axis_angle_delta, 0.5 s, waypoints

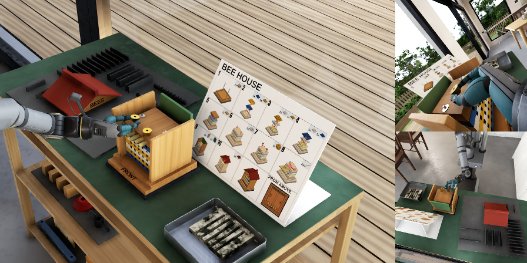R 677 -41 175, 99 2 -11, 2 -100 0, 11, tips 12 22 104, 13 53 105, 5 37 53. Base. Camera -18 -1165 1131, 51 62 -60, 78 -63 1

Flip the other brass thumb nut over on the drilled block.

position: 0.1 0.1 -1.1; rotation: -0.99 0.09 0.14 0.1; gripper: 0.0; thumb: 0.3 1.7 -0.5; index: 0.2 -1.3 -0.4; middle: 0.0 0.0 0.0
